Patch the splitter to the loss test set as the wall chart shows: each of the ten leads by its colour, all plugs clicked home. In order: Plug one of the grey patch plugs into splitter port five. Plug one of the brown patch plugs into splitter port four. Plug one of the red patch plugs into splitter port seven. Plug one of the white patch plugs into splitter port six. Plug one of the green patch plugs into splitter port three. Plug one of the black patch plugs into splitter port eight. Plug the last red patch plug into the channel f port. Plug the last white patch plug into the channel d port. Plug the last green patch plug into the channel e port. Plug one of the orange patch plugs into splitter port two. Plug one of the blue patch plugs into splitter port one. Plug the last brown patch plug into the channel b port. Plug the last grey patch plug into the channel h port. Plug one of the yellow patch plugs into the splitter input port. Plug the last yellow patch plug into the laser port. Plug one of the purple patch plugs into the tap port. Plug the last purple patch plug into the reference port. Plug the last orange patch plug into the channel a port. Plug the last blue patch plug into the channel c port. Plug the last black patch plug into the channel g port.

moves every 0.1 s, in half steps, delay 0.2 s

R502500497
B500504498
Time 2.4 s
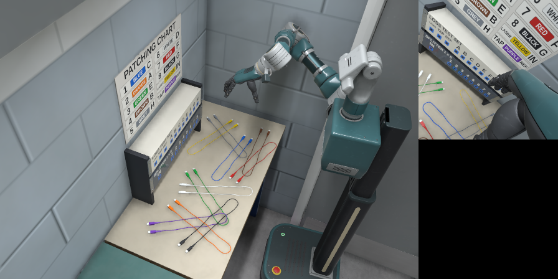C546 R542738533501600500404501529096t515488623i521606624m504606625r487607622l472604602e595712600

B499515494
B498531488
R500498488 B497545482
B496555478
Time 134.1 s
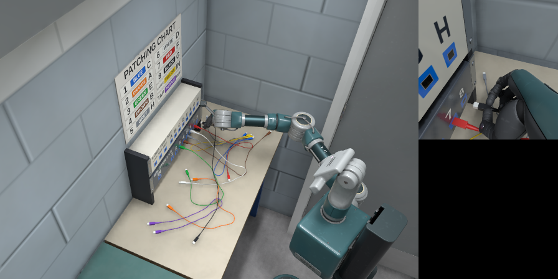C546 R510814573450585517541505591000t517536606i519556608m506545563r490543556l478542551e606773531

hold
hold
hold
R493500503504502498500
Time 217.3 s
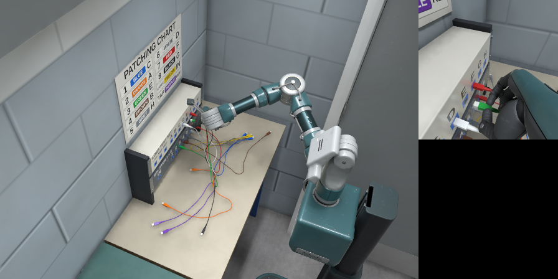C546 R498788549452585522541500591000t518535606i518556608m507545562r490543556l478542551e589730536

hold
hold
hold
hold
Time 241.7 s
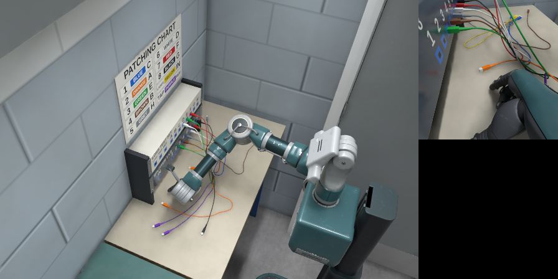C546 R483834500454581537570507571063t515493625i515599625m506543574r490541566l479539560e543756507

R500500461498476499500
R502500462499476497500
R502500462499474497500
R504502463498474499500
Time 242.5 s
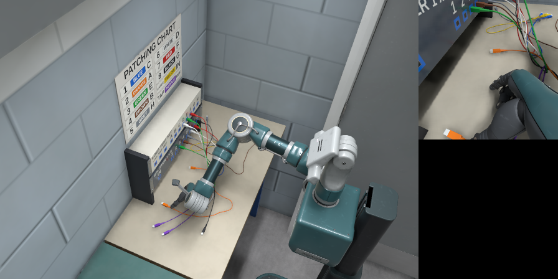C546 R483835485446582517542509590063t515493625i515599625m506543574r490541566l479539560e542753507

R504502470501476498500
R505500473500478500500
R501500482
R501500494500496500500
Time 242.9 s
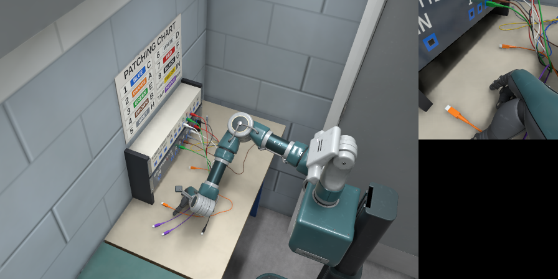C546 R484836479445583508525508596063t515493625i515599625m506543574r490541566l479539560e542752506

hold
hold
R501482503500504500500i500501500
R501468510500510500500
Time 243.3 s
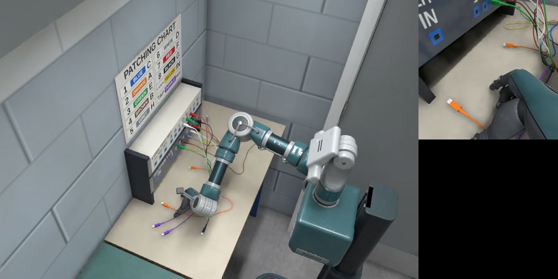C546 R484836477445583505522508597063t515493625i515599625m506543574r490541566l479539560e542752507

R500470523500522500500
R497480536501532503500
R496488542501536503500
R497492543501538503500
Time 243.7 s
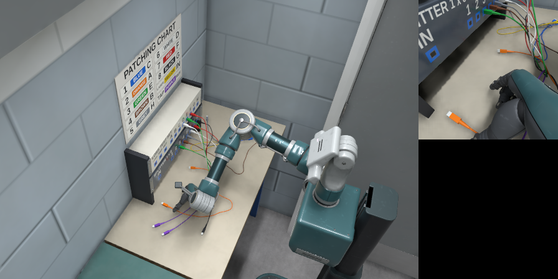C546 R484831481446583511533509594064t515493625i515600625m506543574r490541566l479539560e543749508

R498492546501538503500
R499492548503538502500
R502496559503536502500
R505500569505536503500
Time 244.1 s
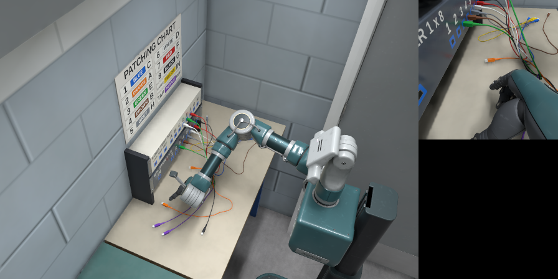C546 R483829494450582529560509580064t515493625i515600625m506543574r490541566l479539560e543751508

R507502574505534503500
R508502568506530501500
R506502552506524501500
R504500535503518502500
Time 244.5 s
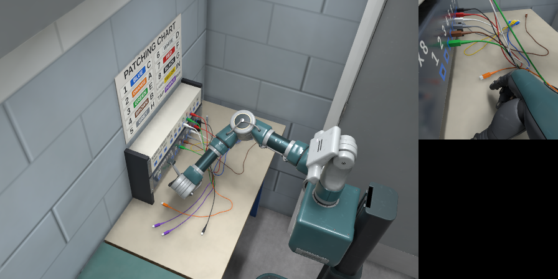C546 R484829508457580541576508565064t515493625i515600625m506543574r490541566l479539560e545753510

R503498518502510501500
R501498505
hold
hold
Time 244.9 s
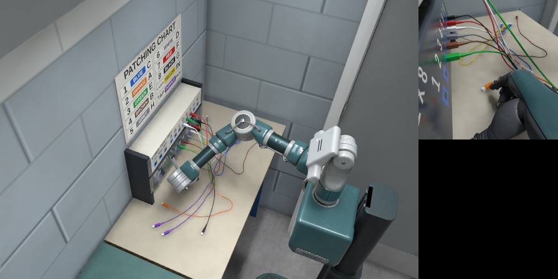C546 R485830515461579548583507556064t515493625i515600625m506543574r490541566l479539560e546755511

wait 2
R505502508
R506506518
R506510525
R505512522
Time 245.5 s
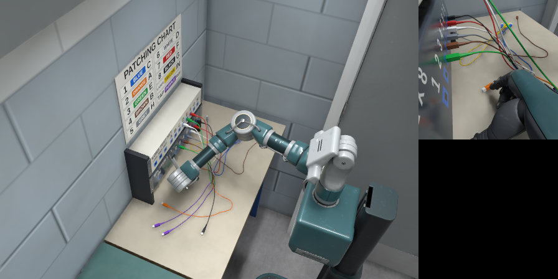C546 R486830517461579548582507556064t515493625i515600625m506543574r490541566l479539560e546755512

R506516513
R502520504
R500514500502498501500
R501504498
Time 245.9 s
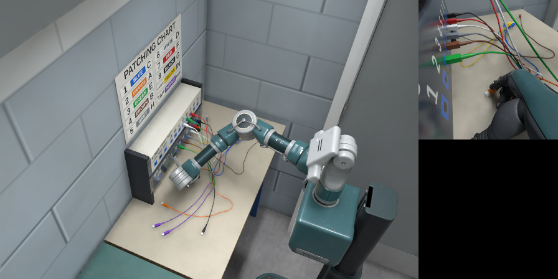C546 R486833520461579548582507556064t515493625i515600625m506543574r490541566l479539560e547756514

Ri500498500
hold
hold
Ri499498500
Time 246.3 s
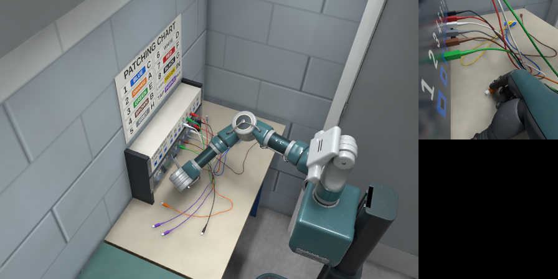C546 R486834520460578548582506557064t515493625i516601625m506543574r490541566l479539560e547757513

hold
hold
hold
R499500495i499497501
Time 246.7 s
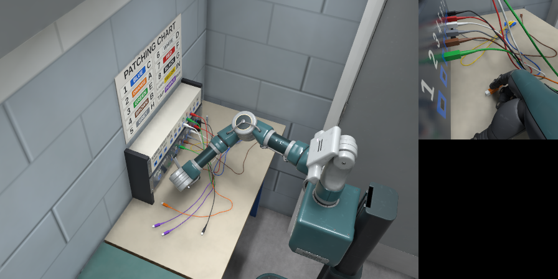C546 R486834521461578548582506557064t515493625i516601625m506543574r490541566l479539560e547757513

R497500486i498497501
R495500478499498502500
R492500472i498496501
R491500469497496501500
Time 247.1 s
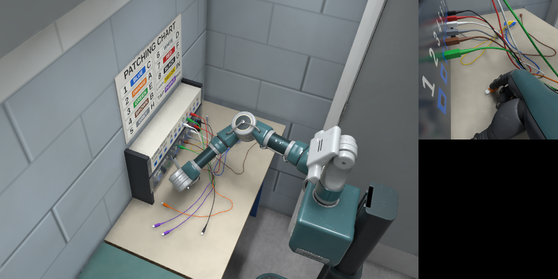C546 R486834519460578548582506557064t515493625i515601625m506543574r490541566l479539560e546757512

R490500470i499498501
R493498477500498500500i501501500
Ri501502500
hold
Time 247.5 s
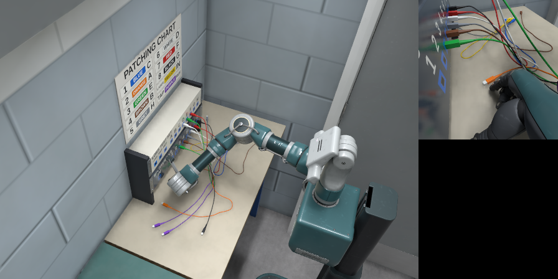C546 R483835513459579546581507559062t515493625i514598626m506543574r490541566l479539560e544758509

hold
hold
hold
hold
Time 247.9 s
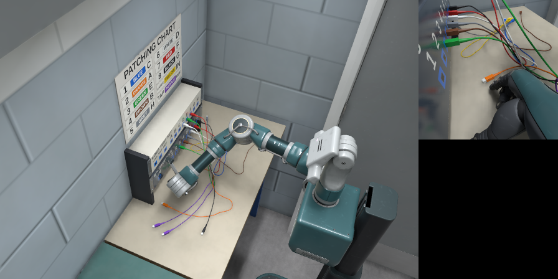C546 R483835513459579546581507559063t515493625i515599626m506543574r490541566l479539560e544758509

hold
hold
hold
hold
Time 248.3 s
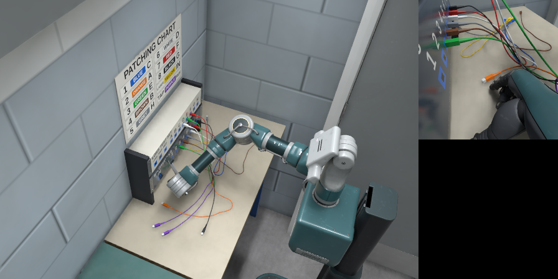C546 R483835513459579546581507559063t515493625i515600626m506543574r490541566l479539560e544758509

hold
hold
hold
hold
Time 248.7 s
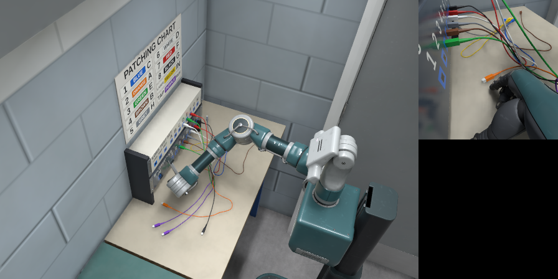C546 R483835513459579546581507559063t515493625i515600626m506543574r490541566l479539560e544758509

hold
hold
hold
Rt500499500i501502500
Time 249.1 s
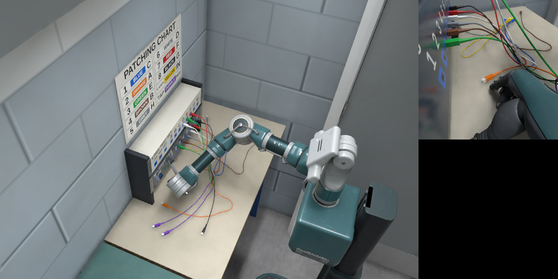C546 R483835513459579546581507559063t515493625i515600626m506543574r490541566l479539560e544758509

Rt500497499i501504499
Rt500495499i500505499
hold
Rt500497499i500503499
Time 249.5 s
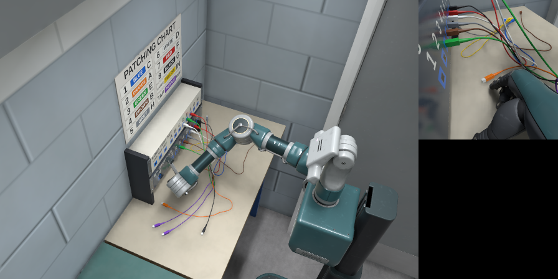C546 R483835513459579546581507559067t515491624i516602625m506543574r490541566l479539560e544758509

hold
hold
hold
hold
R503494499t500508502i500497501
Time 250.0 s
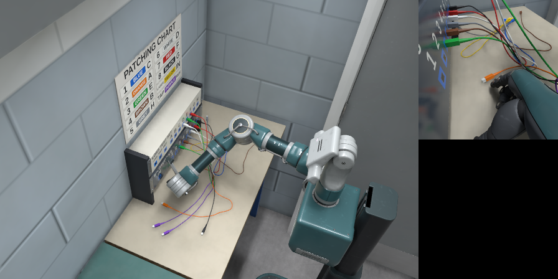C546 R483835513459579546581507559072t515488623i515605624m506543574r490541566l479539560e544758509

R506490501502502501500t500510501i500495501
R507488504t500509501
R507488504502502501500t500505500i500494500
R507488504503502499500t500506500i500493500
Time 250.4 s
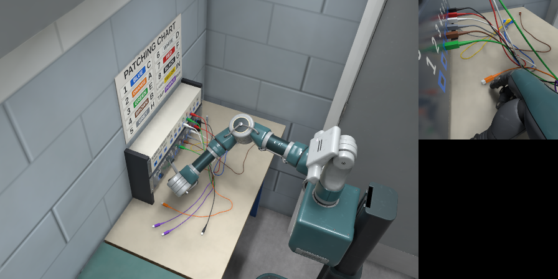C546 R484834513459578547581507558061t515496624i515601625m506543574r490541566l479539560e544757510

R509490505503504499500i500493500
R509496505t500506500i500493500
R509498505502504501500t500506500i500493500
R509500505i499493500
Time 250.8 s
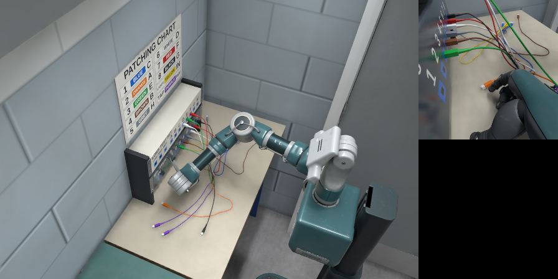C546 R486832515460578549582506557050t515503624i516592625m506543574r490541566l479539560e545756511

R509500505503502499500t500505500i500493500
R509498505503504499500t500505500i500494500
R509498505i500494500
R509498505502504501500t500504500i500494500
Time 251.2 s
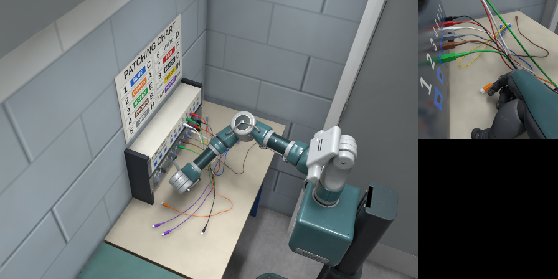C546 R487832517462577551583505555039t515509624i515583625m506543574r490541566l479539560e546756512

R510500506t500503500i500495500
R510500506503504499500t500503500i500495500
R510498506t500504500i500496500
R509498505503504499500t500504500i500496500
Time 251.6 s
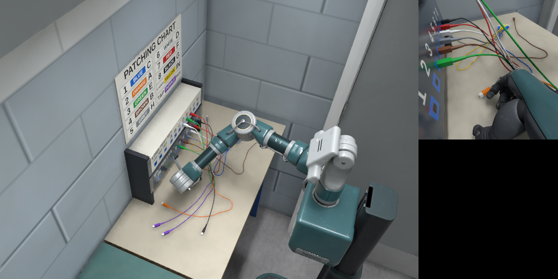C546 R489832519463576553585505553032t515514624i515576625m506543574r490541566l479539560e547756513

R509498505t500504500i500496500
R509500505503504499500t500504500i500496500
R509500508t500504500i500496500
R510500506503504499500t500504500i500496500
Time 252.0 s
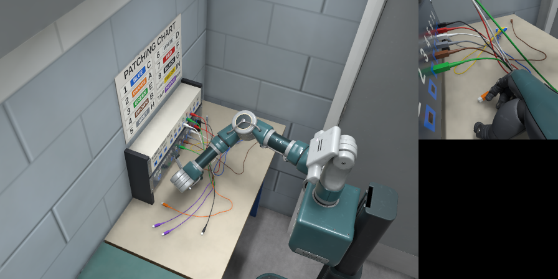C546 R491832520464576555586504551025t515518624i515572625m506543574r490541566l479539560e547756513

R510498506t500504500i500496500
R509498505503504502500t500504500i500496500
R509498508503504502500t499504500i499496500
R510500506503504499500t500504500i500496500
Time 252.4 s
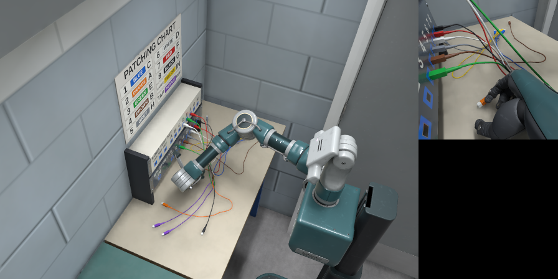C546 R492832522466575557587503549018t516522624i516568625m506543574r490541566l479539560e548756514

R510498506t500504500i500496500
R510498506503504499500t500505500i500496500
R510498506t500505500i500496500
R510500506503504499500t499505500i500495500
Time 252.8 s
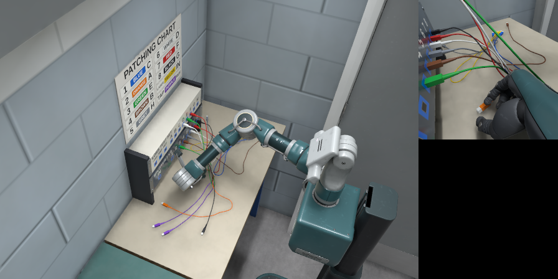C546 R494832524467574559588502547012t515527624i516563625m506543574r490541566l479539560e549757515

R509500508503504499500t500504500i501495500
R509500508503504499500t500505500i501496500
R510498506503504499500t500505500i500497500
R510498506t500505500
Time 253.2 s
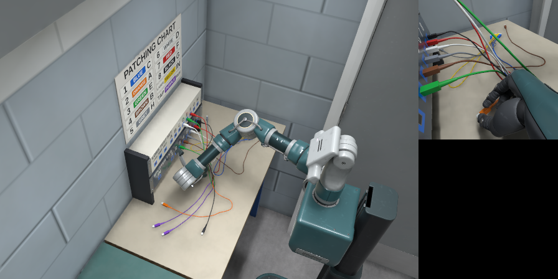C546 R496832526469573561590501544003t515533624i516557625m506543574r490541566l479539560e549757516

R509498505502504501500t500503499i500496499l500500499
R505498503t500502500i500499500l501500500
Ri500501500
hold
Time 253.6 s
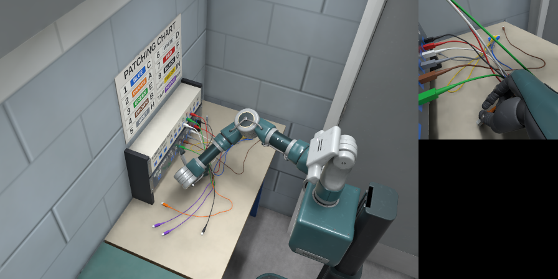C546 R498832528471572563591500542000t515538624i516554625m506543574r490541566l479539559e550757517

Ri500501500
R502500497
R501512498501500498500
R500522500
R498518499
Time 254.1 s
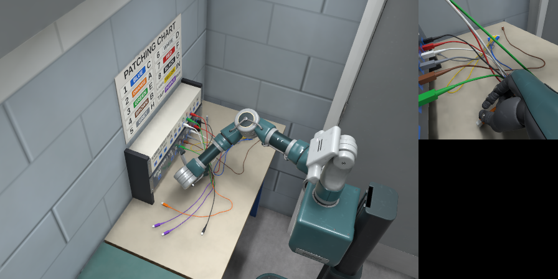C546 R498832528471572563591500542000t515539624i516555625m506543574r490541566l479539560e550757517

hold
R502500497
hold
hold
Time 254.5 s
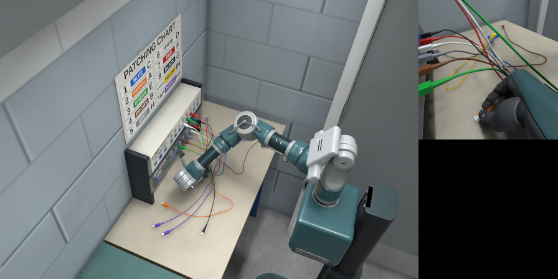C546 R498835528471572563591500542000t515539624i516555625m506543574r490541566l479539560e549759516

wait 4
R501500498
hold
Ri499501501
hold
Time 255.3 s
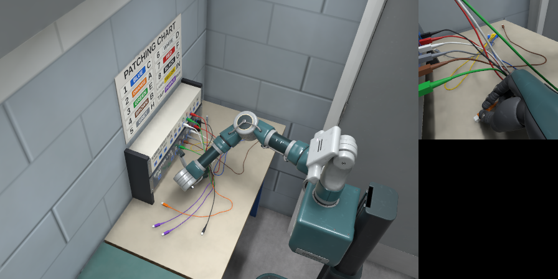C546 R498835528471572563591500542000t515539624i516555625m506543574r490541566l479539560e549759516

hold
hold
Ri499503500
hold
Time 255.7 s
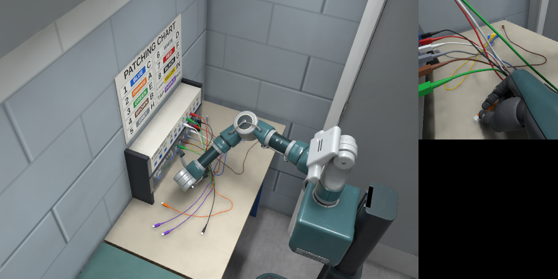C546 R498835528471572563591500542000t515539624i516555626m506543574r490541566l479539560e549759516

R500502496503500495500
R500502496504500489500
R499502497507500485500i499500500
R499500497507500485500t499499500i500499500
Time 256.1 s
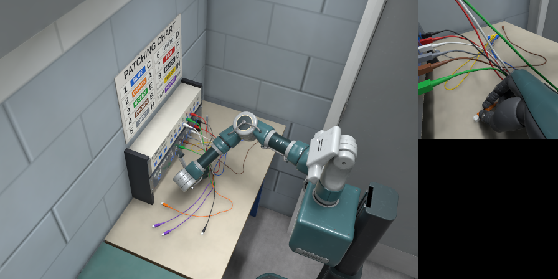C546 R498835528474572564591495542000t515539624i516557626m506543574r490541566l479539560e548760514

R499500497505500491500
Ri500498500
R501498498
hold
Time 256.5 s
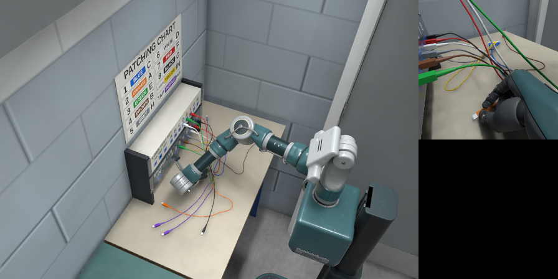C546 R498836528479571567590488542000t515538624i516556626m506543574r490541566l479539560e546761512

hold
R496500488500494500500i500500499
R491500476498488499500
R487502464498484499500t500501500i500499499
R484502460498480499500
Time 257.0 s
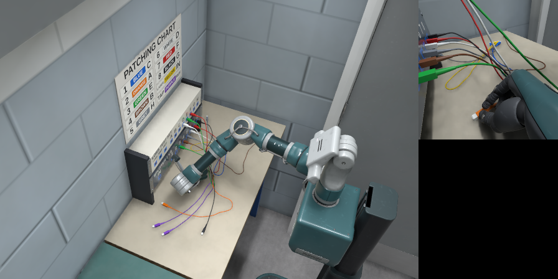C546 R497836526476572565588488545000t515538625i516556626m506543574r490541566l479539560e546761511

R483500459498478499500
R481500458498478499500
R479500457498478499500
R480500460498476499500t500500499
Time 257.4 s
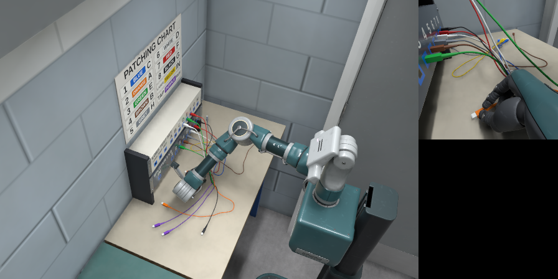C546 R493836518467573560580488558000t515538625i516556625m506543574r490541566l479539560e544760509

R480500460497474498500
R479500462497476498500i500497500
R479500462498476496500t500499500i500498500
R479500462498474496500t501503499i501495498m500500499r500500499l500501499
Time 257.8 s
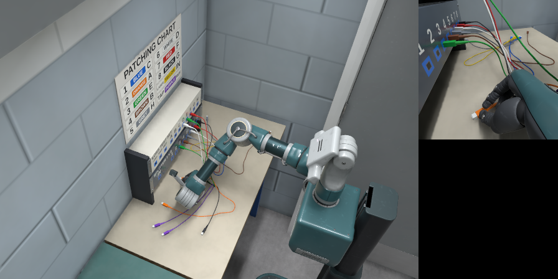C546 R488836509458574552569488572000t515538624i516557626m506543574r490541566l479539560e542758506

R480502464498476499500m500500497r500500497l500500498
R482500468498480499500l500500497
R487500478498486499500i500497499m500500497r500500497
Rt500502500m500500497r500500497l500501498
